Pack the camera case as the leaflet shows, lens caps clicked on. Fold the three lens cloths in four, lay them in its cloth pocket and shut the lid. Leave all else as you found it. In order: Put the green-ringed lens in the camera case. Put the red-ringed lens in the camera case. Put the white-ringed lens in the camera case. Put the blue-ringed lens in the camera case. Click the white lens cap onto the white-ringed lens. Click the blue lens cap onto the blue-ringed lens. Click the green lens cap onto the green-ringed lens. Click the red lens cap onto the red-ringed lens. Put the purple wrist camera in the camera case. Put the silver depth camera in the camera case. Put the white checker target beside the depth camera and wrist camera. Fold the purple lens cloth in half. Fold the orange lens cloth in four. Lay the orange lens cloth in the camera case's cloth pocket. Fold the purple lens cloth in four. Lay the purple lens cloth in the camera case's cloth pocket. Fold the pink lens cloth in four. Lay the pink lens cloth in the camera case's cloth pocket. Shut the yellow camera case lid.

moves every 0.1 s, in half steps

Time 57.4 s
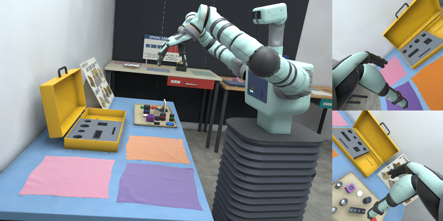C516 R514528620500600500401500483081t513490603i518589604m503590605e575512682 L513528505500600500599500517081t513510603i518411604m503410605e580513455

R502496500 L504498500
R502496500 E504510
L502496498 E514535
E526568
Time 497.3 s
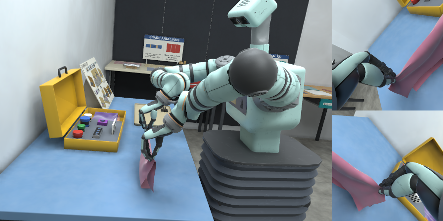C516 R496588489500600500400500491000t514533605i520541605m503538605e503551564 L502593442500600500600500509000t513466605i519457606m503460605e549513382

hold
R502498502
hold
hold
hold
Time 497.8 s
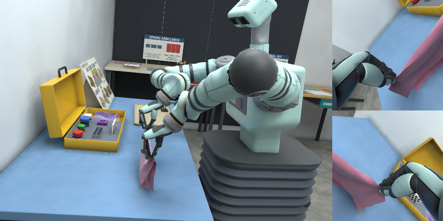C516 R496588489500600499400500491000t514533605i520541605m503538605e503551564 L502593442500600500600500509000t513466605i519457606m503460605e549513382

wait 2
R500498502 L502500502
R498500500e502514498 L500502502
R494504499 L498502500
R492508499 L496504499500498500500
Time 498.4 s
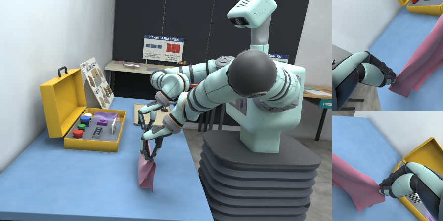C516 R495588489500600499400500491000t514533605i520541605m503538605e504553564 L502594442500600500600500509000t513466605i519457606m503460605e549514382

R490508499500498500500 L494506499
R488510500 L494508501
R488512500 L494508501500498500500
R488512498500498502500 L492508499
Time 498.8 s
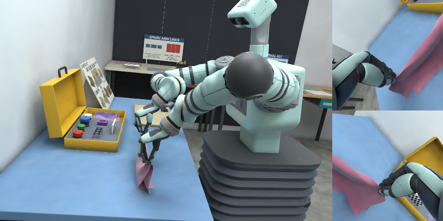C516 R492591488500600499400500490000t514533605i520541605m503538605e505556564 L500596441500600500600500510000t513466605i519457606m503460605e548516383

R486512498 L492508499
R486512498500498500500 L494508499500498500500
R486512498 L492508499
R488512498500498500500 L492508501
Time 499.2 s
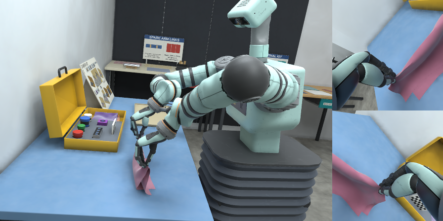C516 R488595487500600500401500489000t514533605i520541605m503538605e506559564 L498598441500600500599500511000t513466605i519457606m503460605e546517383

R488510500 L494508501500498500500
R488510498500498500500 L494508499
R486512498500498500500 L492510499500498502500
R486512498500498502500 L492510499
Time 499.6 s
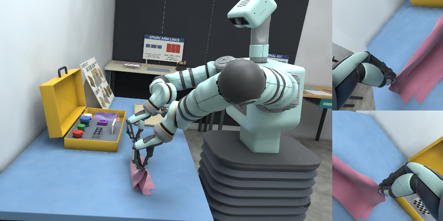C516 R485598487500600500401500487000t514533605i520541605m503538605e506560564 L496601440500600500599500513000t513466605i519457606m503460605e545519384

R488512498500498502500 L492508499500498500500
R490512499500498500500 L492508499
R488512500500498500500 L492510499500498500500
R488512498 L492510499
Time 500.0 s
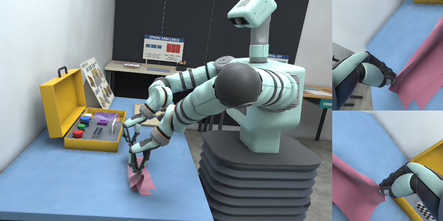C516 R481602486500600501401500486000t514533605i520541605m503538605e507562564 L494604440500600500599500514000t513466605i519457606m503460605e544521385

R488514498500498500500 L492510501500498500500
R488514498 L492510501498496500500
R488512498498498502500 L492510501
R490512499 L492510499500498502500e491508507
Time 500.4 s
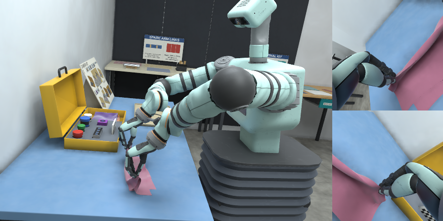C516 R478605485500600500401500484000t514533605i520541605m503538605e507563564 L491607439500600500599500516000t513466605i519457606m503460605e542523386

R490514501500498500500 L494510499e491508509
R490514499500496500500 L492510499500498500500
R488514498 L490510499
R488512498 L492510501500498500500
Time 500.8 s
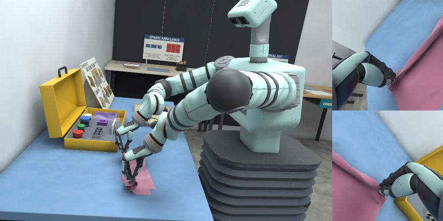C516 R475609485500600500402500482000t514533605i520541605m503538605e508564563 L489610439500600500598500517000t513466605i519457606m503460605e540525387

R488512498500498500500 L492512499
R490512499 L492510499500498500500
R492510501500498502500 L494508499
R492508501 L496506501500498502500
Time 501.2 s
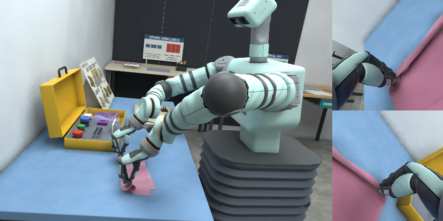C516 R473613484500600501402500481000t514533605i520541605m503538605e508565563 L487613438500600500598500519000t513466605i519457606m503460605e539527388

R494506499 L496504501
R498504500 L498502500
hold
hold
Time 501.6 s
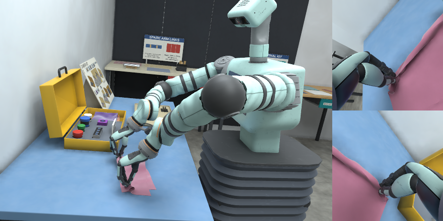C516 R471614484500600501402500481000t514533605i520541605m503538605e509566562 L486614438500600500598500519000t513466605i519457606m503460605e538528388

hold
hold
L502498502500498500500
L504498503
L506496503
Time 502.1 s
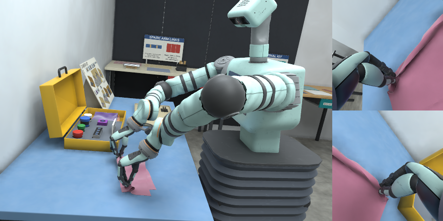C516 R471614484500600501402500481000t514533605i520541605m503538605e509566562 L486615438500600500598500520000t513466605i519457606m503460605e538528388

L507496505500498500500
L509498505500496500500
L511498506
L511498508500496500500
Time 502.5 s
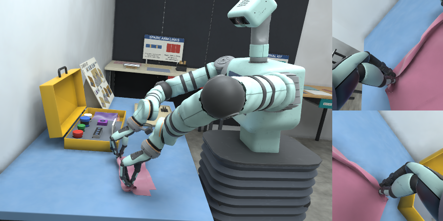C516 R471614484500600501402500481000t514533605i520541605m503538605e509566562 L488615439500600500597500523000t513466605i519457606m503460605e538529389

L509498505
L509498505498498498500
L507498505498498498500
L505496505500498500500
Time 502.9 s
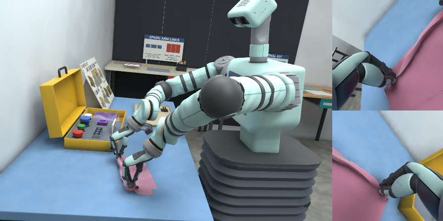C516 R471614484500600501402500481000t514533605i520541605m503538605e509566562 L490615440501600500597499524000t513466605i519457606m503460605e537529389

L506496503
L504498503500498500500
hold
L502496502
hold
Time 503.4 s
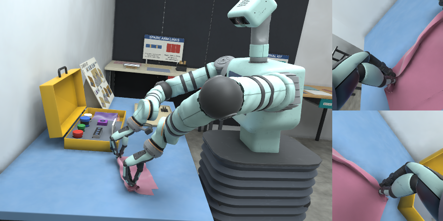C516 R471614484500600501402500481000t514533605i520541605m503538605e509566562 L490615440501600500597499526000t513466605i519457606m503460605e537529389

hold
hold
L502496500
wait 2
Lt501486495
Lt500493497i498503498m501498499
Lt500506499i499491500m500488500
Lt500516500i499488500m500482501
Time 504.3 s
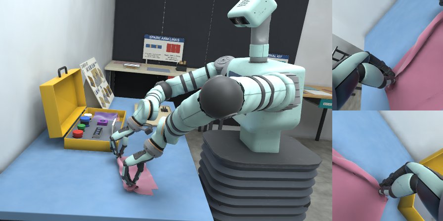C516 R471614484500600501402500481000t514533605i520541605m503538605e509566562 L490615440501600500597499526000t513465604i518455606m503456604e538529389

Lt499518500i500483499m500485500
Lt499512500i500488500m500489500
Lt500505500m500495500
Li500498500
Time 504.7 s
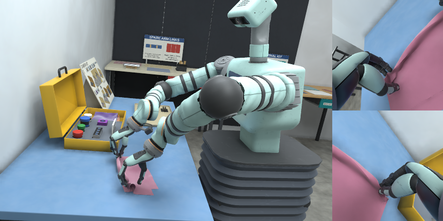C516 R471614484500600501402500481000t514533605i520541605m503538605e509566562 L490615440501600500597499526030t513482605i518439605m503439605e538529389

hold
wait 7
L500492500
L500488500
L500484502500500502500
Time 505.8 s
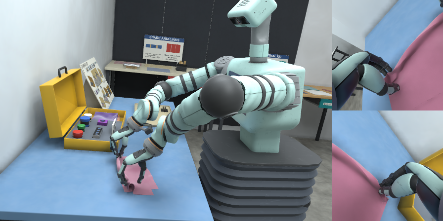C516 R471614484500600501402500481000t514533605i520541605m503538605e509566562 L490613440500600500597500525030t513482605i518439605m503439605e538528389

L500482502
L500480502e500486500
L500480502500502500500e500484502
L500482500e502486498
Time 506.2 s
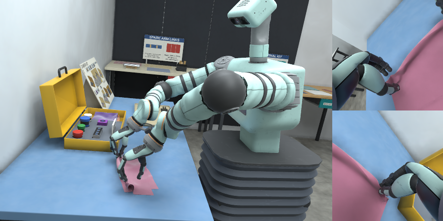C516 R471614484500600501402500481000t514533605i520541605m503538605e509566562 L489610440500600500597500525030t513482605i518439605m503439605e538525389

L500486500
hold
hold
hold
L502500502t500502500i500498500m500498500
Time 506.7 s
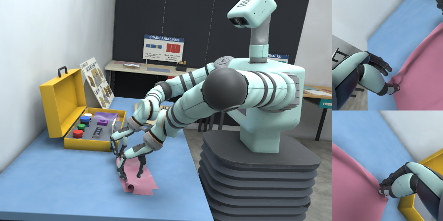C516 R471614484500600501402500481000t514533605i520541605m503538605e508566562 L489609440500600500597500525030t513482605i518439605m503439605e539524389

L502502502
L500504500i500499500
L498506500
L498508500
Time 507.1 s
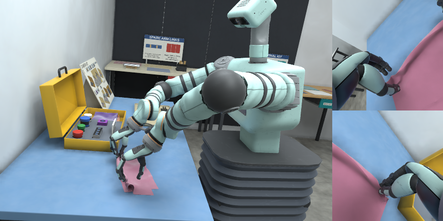C516 R471614484500600501402500481000t514533605i520541605m503538605e508566562 L489610440500600500597500525034t513484605i518437605m503437605e538525389

L498510500
L498510500
L496510499
L496510499
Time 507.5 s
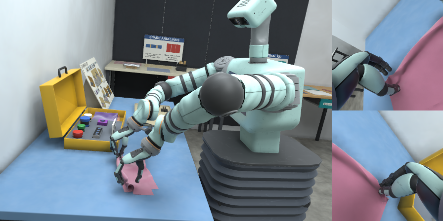C516 R472614484500600501402500481000t514533605i520541605m503538605e508566562 L488613439500600500597500525034t513484605i518437605m503437605e537528389

L498510500
L496510499
L494508499
L490502499
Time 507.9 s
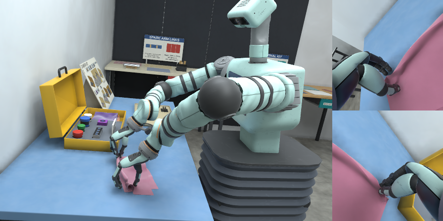C516 R471614484500600501402500481000t514533605i520541605m503538605e508566562 L486616439500600500597500525034t513484605i518437605m503437605e537530390

L488498498
L490496499
L492496499
L494496499
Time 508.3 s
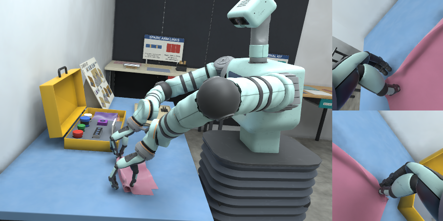C516 R471614484500600501402500481000t514533605i520541605m503538605e508566562 L484617438500600500597500525034t513484605i518437605m503437605e536530390

L496496501
hold
hold
hold
L502498500
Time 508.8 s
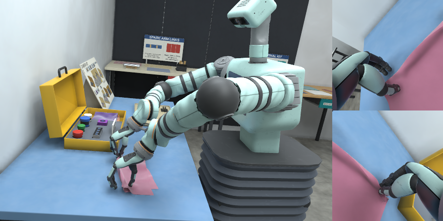C516 R471614484500600501402500481000t514533605i520541605m503538605e508566562 L483616438500600500597500525034t513484605i518437605m503437605e536530390

L502500500
L502502502
L502502502
hold
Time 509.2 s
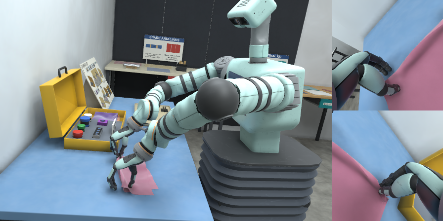C516 R471614484500600501402500481000t514533605i520541605m503538605e508566562 L483617438500600500597500525034t513484605i518437605m503437605e536531391

L502500502
L502502502
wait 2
Lt501495500i500505500m500505500
hold
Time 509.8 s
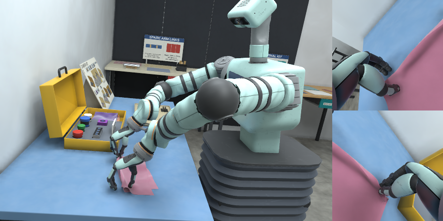C516 R472614484500600501402500481000t514533605i520541605m503538605e508566562 L483617438500600500597500524033t512484604i518438605m503438605e536531391

L502500500500498502500t501495500i500505500m500505500
Lt500495500i500505500m500505500
Lt500496500i500505500m500505500
Lt500495500i500505500m500505500
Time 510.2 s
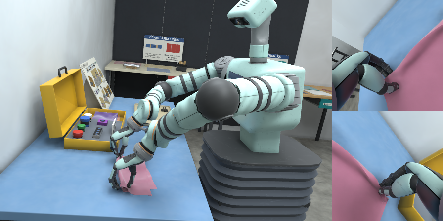C516 R472614484500600501402500481000t514533605i520541605m503538605e508566562 L483617438500600500597500525021t512479605i518445605m503445605e536531391

Lt500495500i500505500m500505500
Lt500495500i500505500m500505500
L502502500t500495500i500505500m500505500
Lt500495500i500505500m500505500
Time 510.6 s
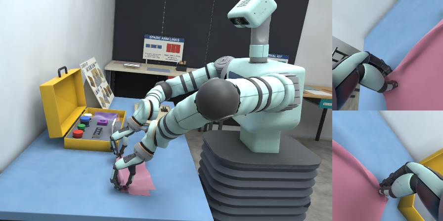C516 R472614484500600501402500481000t514533605i520541605m503538605e508566562 L483617438500600500597500525012t512475605i518450605m503451605e536531391

Lt501494500i500505500m500506500
Lt501494500i500506500m500506500
Lt501494499i500506499m500506499
Lt500493499i500506498m500506499
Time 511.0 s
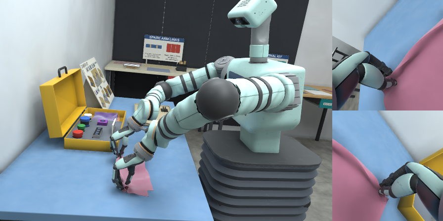C516 R472614484500600501402500481000t514533605i520541605m503538605e508566562 L483617438500600500597500525001t512470605i518457606m503457606e536531391

Lt500495499i499503499m501502499
L502502500t501490497i499505498m501503498
Lt501485495i498509497m501505497
Lt502484494
hold
Li500509496
Lt502485495
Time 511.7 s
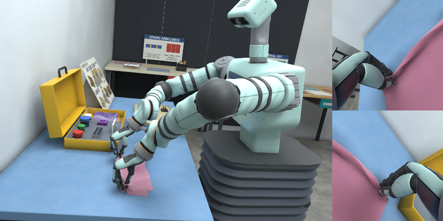C516 R472614484500600501402500481000t514533605i520541605m503538605e508566562 L483617438499600500597500525000t512469605i517458605m503459605e536531391

hold
L502502500
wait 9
R502494502 L502500500
R502490502 L502494500
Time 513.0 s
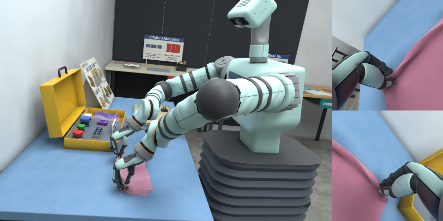C516 R472614484500600501402500481000t514533605i520541605m503538605e508566562 L483617438500600500597500525000t513469605i519458605m503459605e536531391

R504486501 L504488501500502500500
R504482501 L506480501
R506478501498498498500 L506474501
R508476501 L506470501500502500500
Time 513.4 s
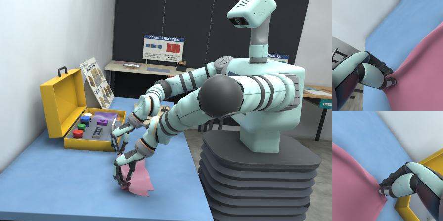C516 R472610484501600500402501480000t514533605i520541605m503538605e508565563 L483613438500600500597500524000t513469605i519458605m503459605e537528389

R506476503500500500500 L506470501
R506476503 L504470501
R506474501 L502470500500502500500
R504472501500502500500 L502472500500504498500
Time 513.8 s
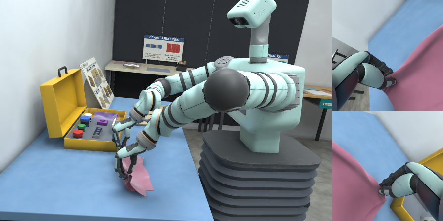C516 R473605484500600500402500480000t514533605i520541605m503538605e507563563 L484607438500600500597500522000t513469605i519458605m503459605e539525388

R504472501 L500470500
R504472501 L500470500498502500500
R504472501500502500500 L498470500
R502472502 L498470500500502500500e504480501
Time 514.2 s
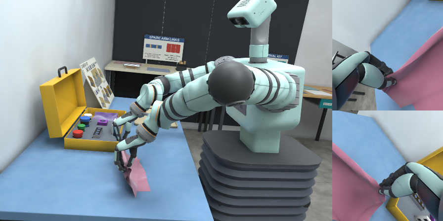C516 R474599484500600500402500482000t514533605i520541605m503538605e506560563 L483601437500600500598500521000t513469605i519458605m503459605e541521387

R502472502 L498470502500504500500e504480501
R502470500 L498468502e504482501
R502472500500502500500 L498470500500502500500e506482499
R502472500 L498470500500502500500
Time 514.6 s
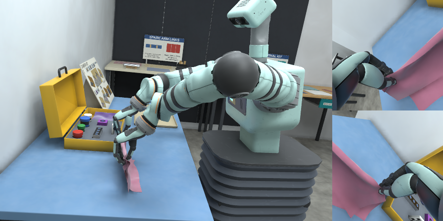C516 R473594483500600500402500482000t514533605i520541605m503538605e505557562 L482595437500600500598500519000t513469605i519458605m503459605e542516387

R504470503500502500500 L498470500500502500500
R504472503 L498470500500504500500
R502472502 L498470502
R502472500 L498470502500502500500
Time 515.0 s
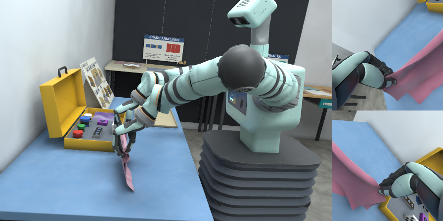C516 R474589483501600500401500483000t514533605i520541605m503538605e504554562 L482590437500600500599500517000t513469605i519458605m503459605e544513386

R502474500500502500500 L500474502500502500500
R502478502 L500478500
R502482502 L500482500500502500500
R502488500 L500486502
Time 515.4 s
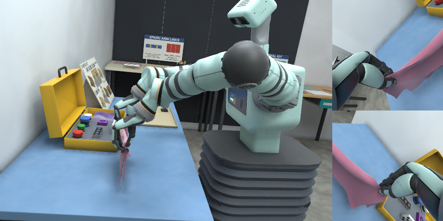C516 R474584483501600500401501484000t514533605i520541605m503538605e503551561 L481585437500600500599500515000t513469605i519458605m503459605e546510386

hold
R502496502
hold
R504496503
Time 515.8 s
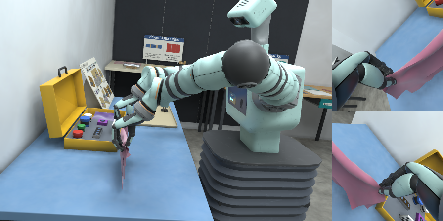C516 R474584483501600500401501484000t514533605i520541605m503538605e503551561 L481585437500600500599500515000t513469605i519458605m503459605e546510386

hold
hold
hold
hold
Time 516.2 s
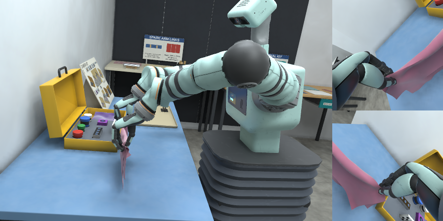C516 R474584483501600500401501484000t514533605i520541605m503538605e503551561 L481585437500600500599500515000t513469605i519458605m503459605e546510386

hold
hold
hold
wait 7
R498496502 L498496500
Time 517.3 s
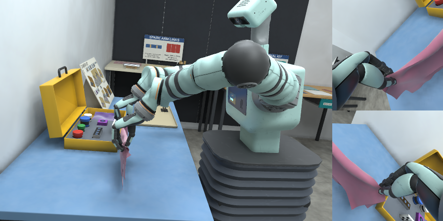C516 R474584483501600500401501484000t514533605i520541605m503538605e503551561 L481585437500600500599500515000t513469605i519458605m503459605e546510386

R494496499500502500500 L492496499
R490496499 L486494498500502502500
R486496498500502500500 L482494498
R482494498500504502500 L478494497500502500500
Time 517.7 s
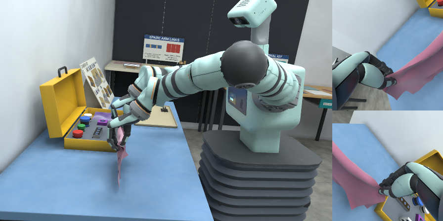C516 R470584482501600500401501486000t514533605i520541605m503538605e503550560 L477584436500600500599500514000t513469605i519458605m503459605e545511386

R478494497500504502500 L474494496500504500500
R476494497 L470494496
R478496495500504500500 L470492496500502502500
R478496495 L473492494498504502500
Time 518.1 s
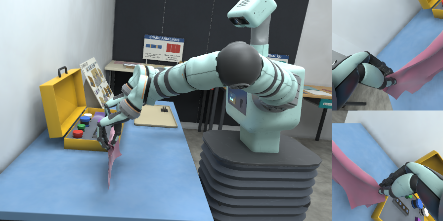C516 R465583481501600500401501489000t514533605i520541605m503538605e503550557 L470583434500600500599500511000t513469605i519458605m503459605e543511388

R478494497500504502500 L473494494
R480496497 L474494496500502500500
R482500498498504502500 L478496497500504502500
R490504499 L486504498
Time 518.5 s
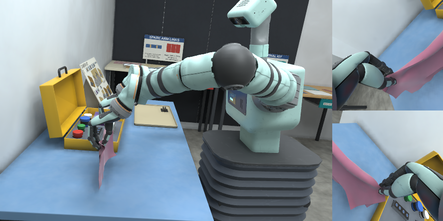C516 R460584480500600500400500491000t514533605i520541605m503538605e503549555 L464583433500600500600501509000t513469605i519458605m503459605e541512389

R500510500499500506500 L496512499499502506500
R508518501499500508500 L506518501499500508500e498512498
R514524504499500508500 L514522502499500508500e498512498
R516526504499500508500 L516524504499500508500
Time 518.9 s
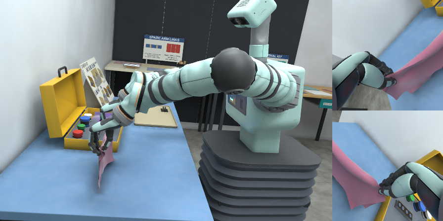C516 R461588480495600499401495491000t514533605i520541605m503538605e504552556 L465588433495600499600505508000t513469605i519458605m503459605e541515389

R516526504499500508500 L516526504501500508500
R518524504499500508500 L518524504501500508500
R522520503499500506500 L522520503499500506500
R526518504499500506500 L526518504499500506500
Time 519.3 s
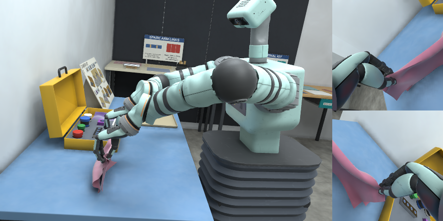C516 R465594480489599499401489491000t514533605i520541605m503538605e505557557 L469594433489599499599511508000t513469605i519458605m503459605e542519386

R527516506499500506500 L528518504499500506500
R527516506499500506500 L528514504499500506500
R530514504e506510503 L529514506499500506500
R530514504499502504500e506508503 L529514506499500506500
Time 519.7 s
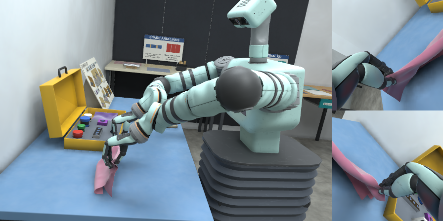C516 R471598481485599498402485491000t514533605i520541605m503538605e506561559 L475598434484599499598516508000t513469605i519458605m503459605e544523384

R530514504499502506500 L528514504499500506500
R530514504501500506500 L530516504499500504500
R530516504501500506500 L530514504499500504500
R527514506499500506500 L528514504499500506500
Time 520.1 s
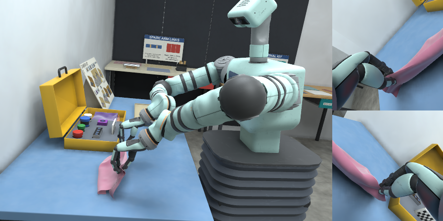C516 R477602481480598499402480492000t514533605i520541605m503538605e508564559 L481602434480598498598520508000t513469605i519458605m503459605e546526382

R529512506499500504500 L530514504499500506500
R530514504499500504500 L529514506499500506500
R530514504499500506500 L529514506499500506500
R530514504499500506500 L530512504499500506500e505514497
